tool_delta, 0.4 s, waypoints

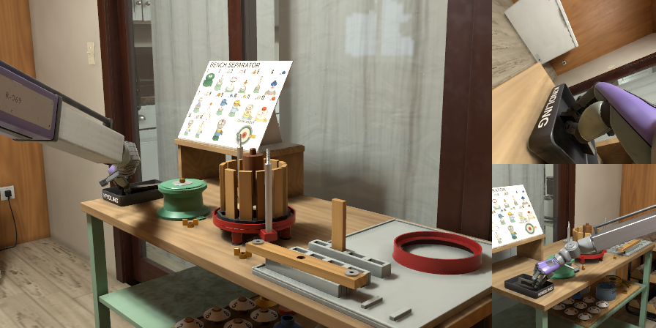R -389 422 1709, 16 85 50, -60 -32 73, 8, tips 14 37 122, 23 60 122, 6 59 123, -8 28 64, -17 31 57. Base. Camera 456, 0 20 98, 100 2 0

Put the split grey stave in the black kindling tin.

R502499504497502501492t501510497i500497499m500493497r500500499l501500501
